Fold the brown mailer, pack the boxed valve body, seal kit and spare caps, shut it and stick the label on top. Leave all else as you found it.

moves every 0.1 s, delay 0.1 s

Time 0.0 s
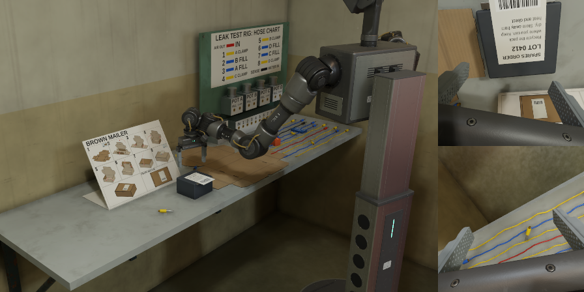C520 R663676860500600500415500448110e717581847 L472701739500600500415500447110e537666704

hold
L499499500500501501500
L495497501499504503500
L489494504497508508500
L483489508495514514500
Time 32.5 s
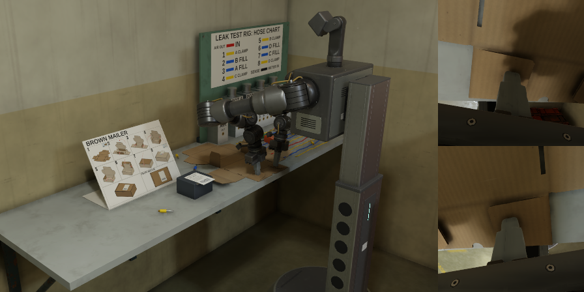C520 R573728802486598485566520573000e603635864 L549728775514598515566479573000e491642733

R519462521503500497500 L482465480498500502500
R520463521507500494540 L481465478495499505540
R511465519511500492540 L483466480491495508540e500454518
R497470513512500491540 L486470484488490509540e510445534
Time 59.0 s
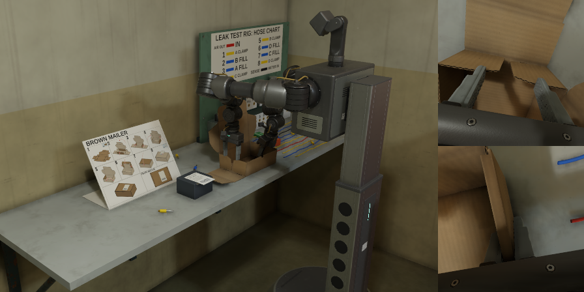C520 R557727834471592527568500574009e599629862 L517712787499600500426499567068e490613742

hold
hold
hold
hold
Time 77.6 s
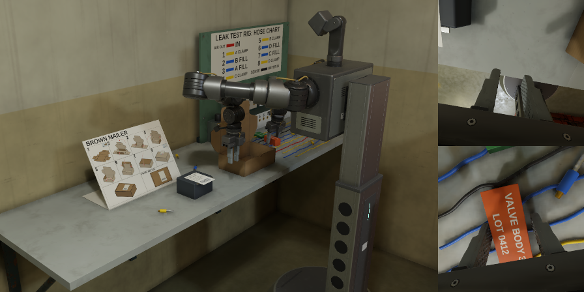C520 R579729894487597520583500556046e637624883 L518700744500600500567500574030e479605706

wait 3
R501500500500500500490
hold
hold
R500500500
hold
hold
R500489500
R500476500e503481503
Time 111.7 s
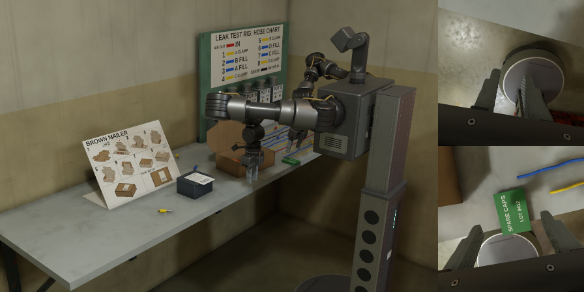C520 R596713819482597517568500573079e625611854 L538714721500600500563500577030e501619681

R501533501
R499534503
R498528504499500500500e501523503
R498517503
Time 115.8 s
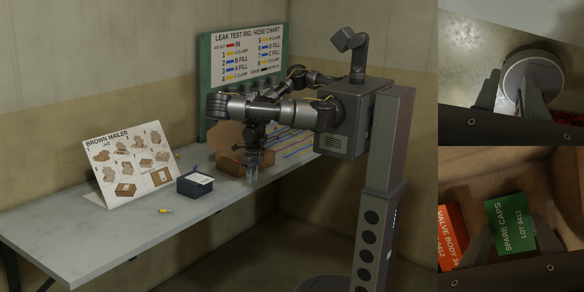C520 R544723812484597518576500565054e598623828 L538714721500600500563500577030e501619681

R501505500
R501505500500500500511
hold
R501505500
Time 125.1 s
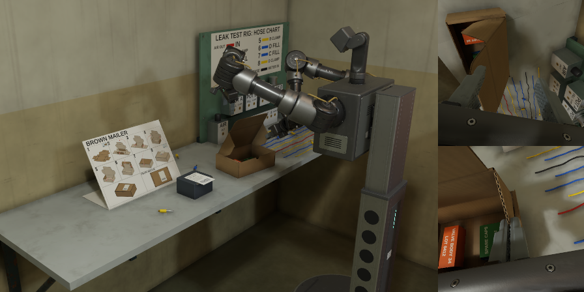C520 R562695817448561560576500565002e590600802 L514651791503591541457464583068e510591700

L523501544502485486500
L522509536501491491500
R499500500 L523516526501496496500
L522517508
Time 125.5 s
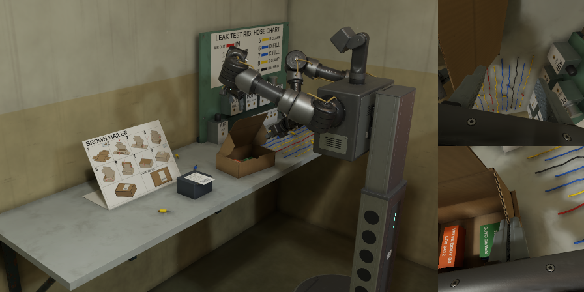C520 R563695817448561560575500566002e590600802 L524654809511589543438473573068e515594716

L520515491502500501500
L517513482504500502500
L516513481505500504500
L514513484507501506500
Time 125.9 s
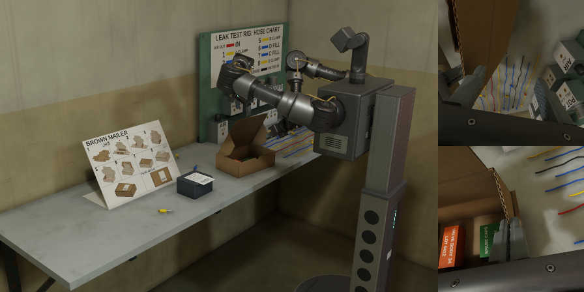C520 R562695817448561560576500565002e590600802 L532660805509588547437468571068e513599714

L513514486508501507500
L511518487509500508500
L508521489508500508500e493513490
L505525493506500505500e494516494
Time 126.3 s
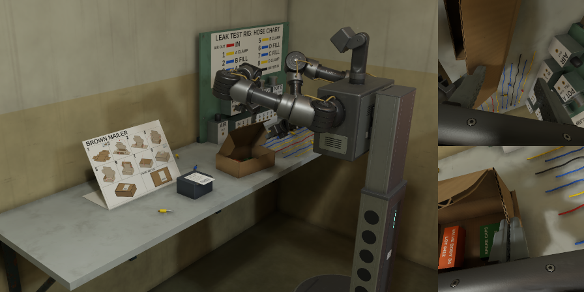C520 R562695817447560560575500566002e590601801 L537666800499581558442452566068e508604707

L502525497503501503500
L500518499
hold
hold
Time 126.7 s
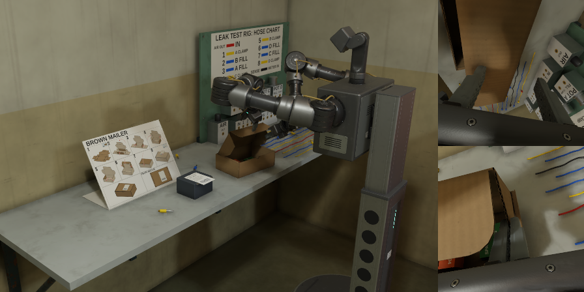C520 R562695817448560560575500566002e590601801 L538674799497578562444447564067e506610705

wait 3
R501499500
hold
hold
R500499501499501500514
R501497500
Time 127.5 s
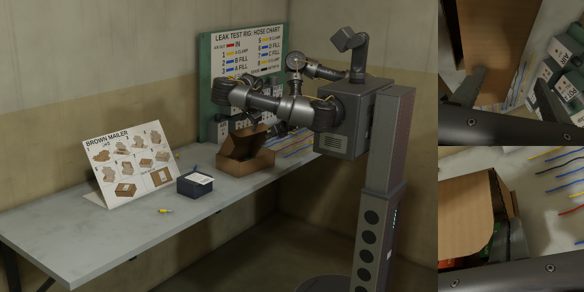C520 R562695817448560560575500566002e590601801 L538674799497578562444447564067e506610705

R507492496500499499500e501489490
R514489493499497499488e502484488
R521492505493497500500
R525497522487497501500
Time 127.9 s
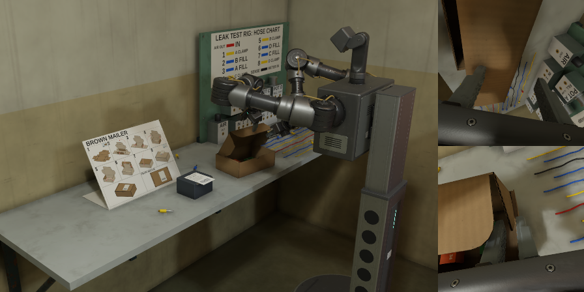C520 R565692816447561559574500567016e590596798 L538674798497579562444447564068e506611705

R515501531484498498500e550482589 L498502503
R501502530484498495500
R492500527485498493500
R484500529482498490500 L500503500
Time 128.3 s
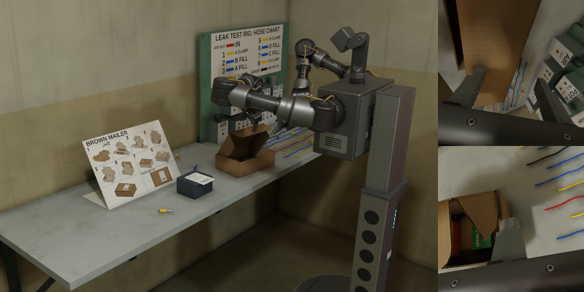C520 R571692826447573544572512568000e609590831 L538674798497579561444448565068e506610705

R475500533479497486540 L500505498
R467504529480496486540 L501507498
R461509522484497487540 L500507498
R456515512490499487540 L500508498
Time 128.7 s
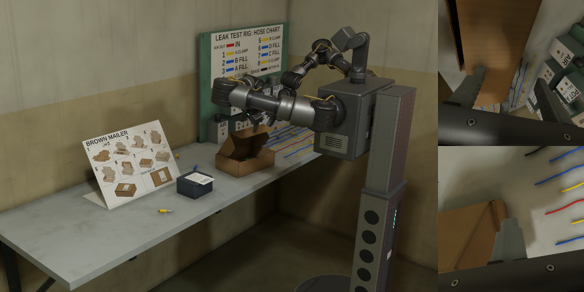C520 R562692839461590520573517567005e631595852 L539675797496579561445447565068e506611705

R453519506494500487540 L501508497
R456520498497500490540
R459521493499500492540 L499503499
R465523487502501494540e457533461
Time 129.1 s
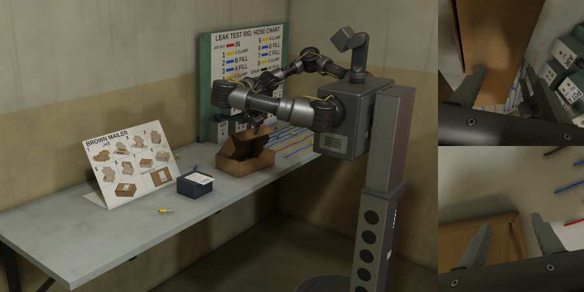C520 R543700842478597508574511566062e613604842 L540677797497579562444448564068e506613705

R468524481504501496529 L498502500500500501500
R471524480504501496500
R474522481504501497500e471537454
R487518483e484529473
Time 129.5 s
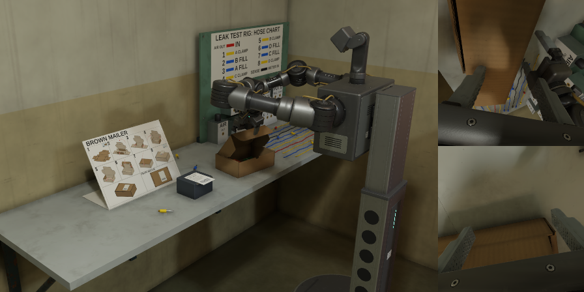C520 R528710835486598511576503565106e596618824 L540677796497579562444447564068e506613705

R500514487502500499500e496514494
R506507493
R507504493 L500503501
L498508503
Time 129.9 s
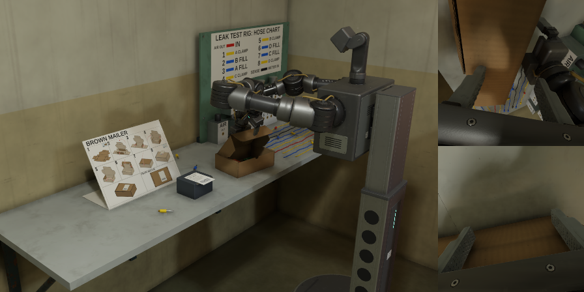C520 R526716829488598514576500565106e592626818 L540678796497579562444447564068e506613705

R501500498 L497519504
L496524504
L496525504
L497525503500500500500
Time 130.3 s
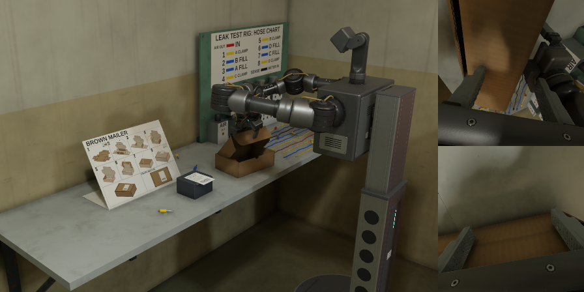C520 R527715828488598515576500565106e593625819 L539684797497579561444448564068e506618706

L498525502498500499500e500516504
L499525501495500496500e501511506
L500524500493500494500e501509507
L500522499492500493500
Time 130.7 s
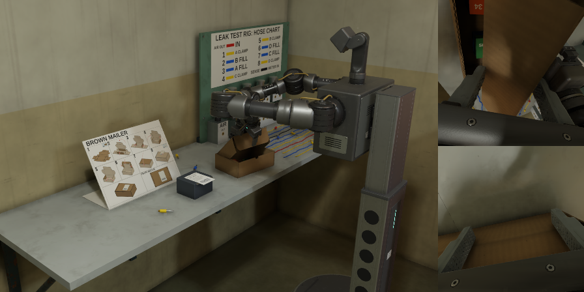C520 R527715828488598515576500565106e593625819 L539693798499581558443452566068e506624707

L500521499490500492500
L501521498488500491497
L502520498487500490529
L504518495491500493500
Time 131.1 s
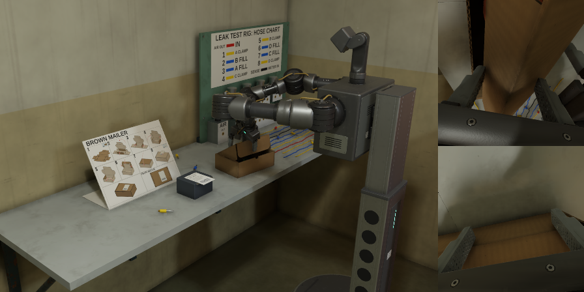C520 R527715828488598515576500565106e593625819 L539701797509588547438468572069e507627710

L507513491496500497500
L509509489
L509507489
L507505492
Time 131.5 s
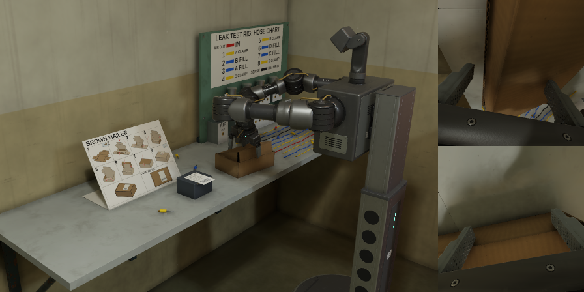C520 R527715828488598514576500565106e593625819 L542706794515590541436477574098e507630711

L504503496499500500500
hold
L501502499
hold
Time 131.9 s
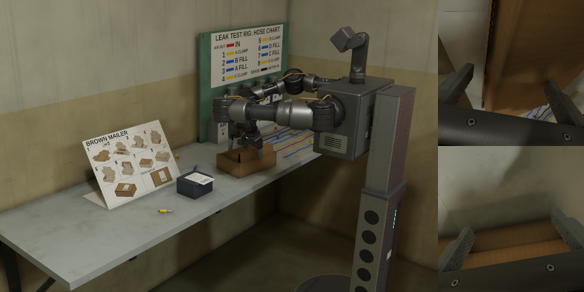C520 R527715828488598514576500565106e593625819 L544707792514590541436476573098e507630710

hold
R500501500
hold
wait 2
L502509497
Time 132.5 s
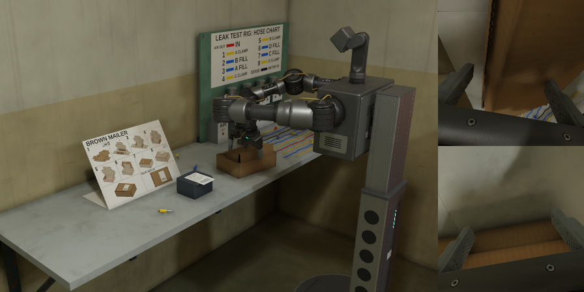C520 R527716828488598514576500565106e593625819 L544707792514590541436476573098e507630710

L504515496
L503515496
L502511497
L501509498
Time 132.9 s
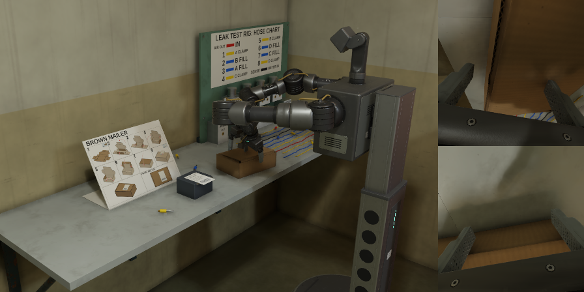C520 R527716828488598514576500565106e593625819 L544712791514590541436477574098e507633710

L501508499
Le500499501
L500503500
hold
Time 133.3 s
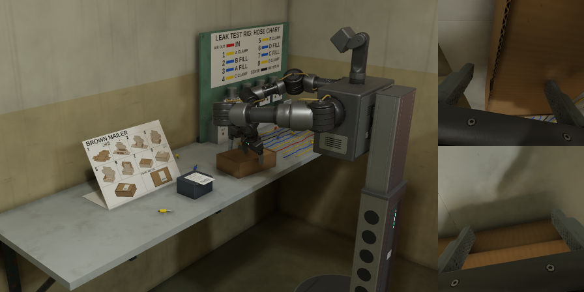C520 R527716828488598514576500565106e593625819 L545714791514590541436476573098e507635710

R500500501
hold
hold
R497495503 L500492500
R495488506 L500481499500500500500
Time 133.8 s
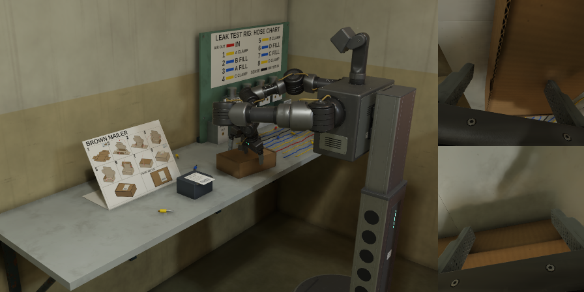C520 R527715828488598514576500565106e593625819 L545714791514590541436477574098e507634710

R498479503 L503474497503500503500
R506473499 L505473491507500506460
R524476498499499499500 L501476479511500510460
R541485498498498498500 L493483466512500513460
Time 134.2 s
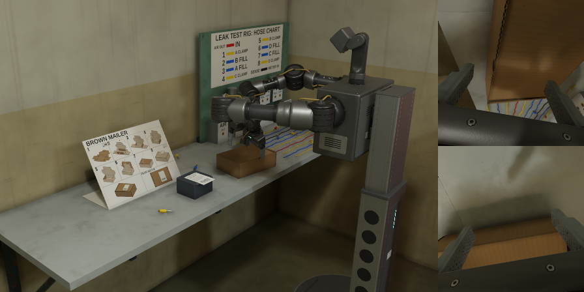C520 R528706829488598514576500566106e594620820 L546703788508588547438467571094e506629707

R552493499497497498500 L482491457510499513460
R559497499497497497500 L474497452508499511468e490504440
R562497498497497496500 L470499450506499510500
R561497497497496497500 L470499449506499510500
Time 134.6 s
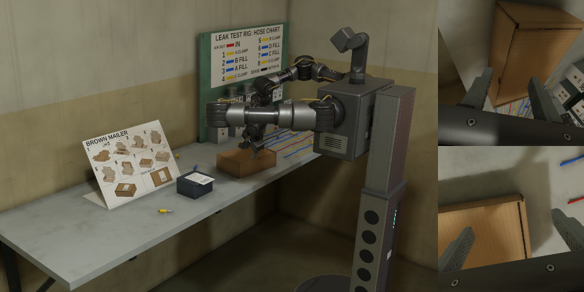C520 R551703829491599511573499569106e608612839 L537699769492580560445447565042e501628687

R561498498497496497500e538493531 L471499450506499510500
R562498499497497496500e539492528 L471499450506499510500
R563497499497497496500e540492525 L471498450506499510500
R563498498496497496500 L471498450506498510500
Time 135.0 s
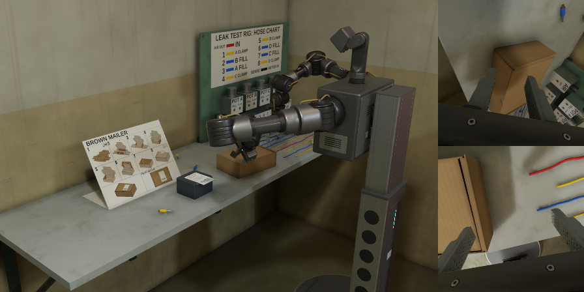C520 R577702828494600507569499572106e625608853 L524699747480572566453434558040e503635652

R562498499496497496500 L471498450506498511500
R562498499497496496500 L470498450506499511500
R562498499497496497500 L469498449506499511500
R557498499497497497500 L470497450507499511500
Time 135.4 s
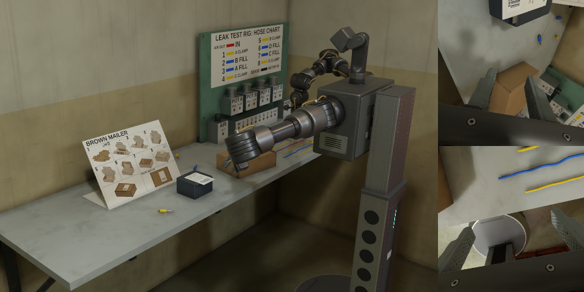C520 R603700828498600502565500576106e644607862 L511698725468563571463423552040e520636617

R537499499 L470497449507499511500
R514501499 L472498452506498510500
L482500471504499506500
R499501500 L493501491
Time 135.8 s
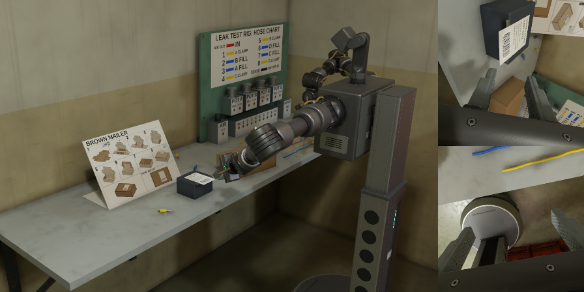C520 R616700827500600500563500577106e656607866 L500697704457551575475414544040e536626601

L499500501
L501499502
hold
hold
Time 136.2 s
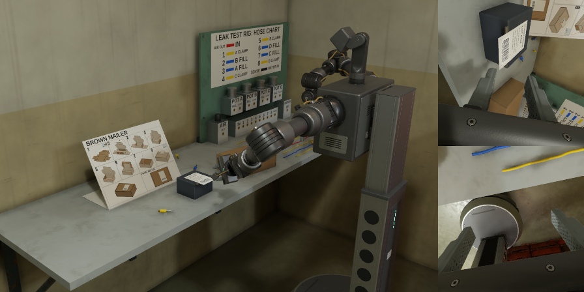C520 R616700827500600500563500577106e656607866 L499697703457550576475413543040e538625600

hold
L500500501
hold
hold
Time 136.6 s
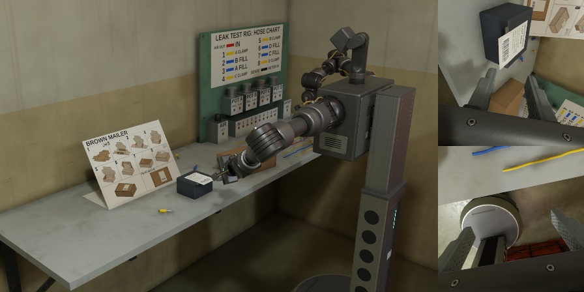C520 R616700827500600500563500577106e656607866 L499697703457550576475413543040e537626600

hold
hold
L496511505507500504500
L493522510513500508500
L491528511515499509500
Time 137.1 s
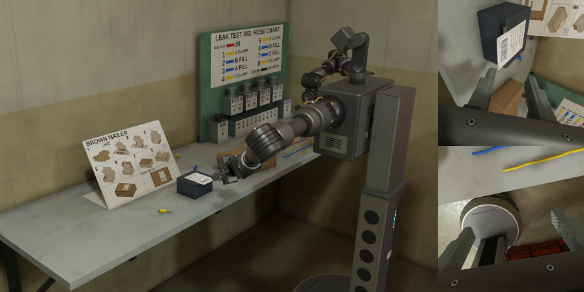C520 R616700827500600500563500577106e656607866 L498698704457546578477411540040e536628601

L490526511515499508500e474540531
L491520513511500507500
L491512516507500505500
L491507517
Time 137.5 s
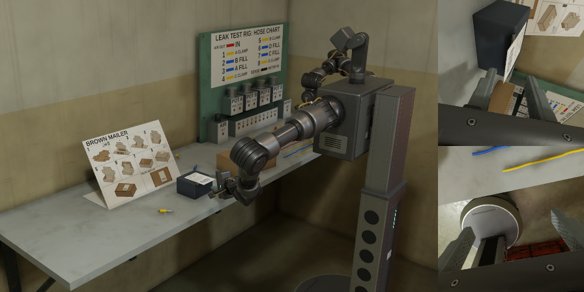C520 R616700827500600500563500577106e656607866 L494709710452524585488403521040e525643613

L490504518
L492501514
L495500508
L497500505
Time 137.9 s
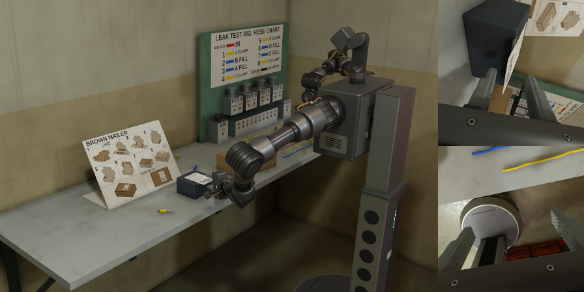C520 R616700827500600500563500577106e656607866 L490711717452521585490402518040e522648619

L498500504500500500460
L499499503
hold
L500500500
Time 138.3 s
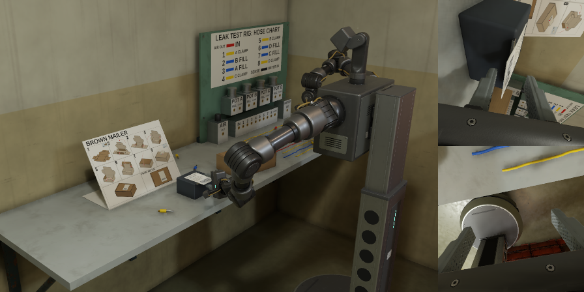C520 R616700827500600500563500577106e656607866 L489711718452521585489402518032e521649620

hold
L500500500
hold
hold
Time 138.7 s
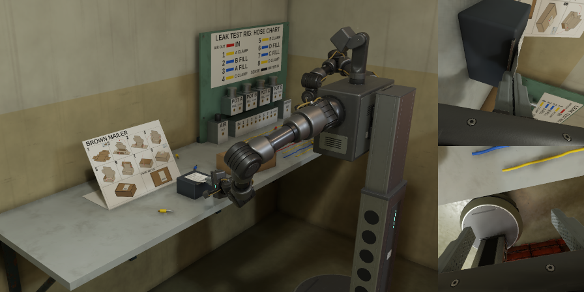C520 R616700827500600500563500577106e656607866 L489711718452521585489402518000e521649620

L501497499
L502494497
L505493493
L507492489
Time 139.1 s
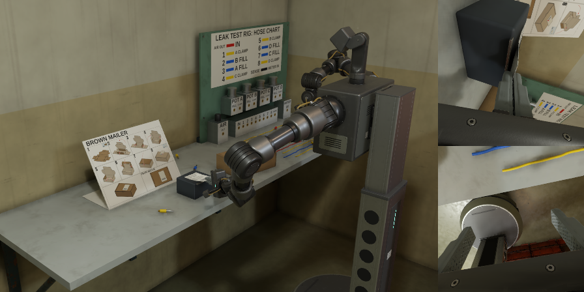C520 R616700827500600500563500577106e656607866 L489710718452521585489402518000e522648619

L510490484
L512488480
L514486477
L515484475
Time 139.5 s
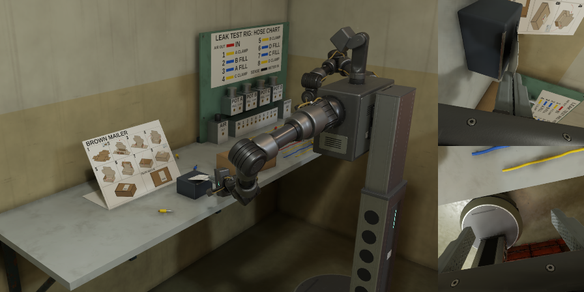C520 R616700827500600500563500577106e656607866 L493705711452521585489402518000e525643613

L516483473
L515485475
L509491485
hold
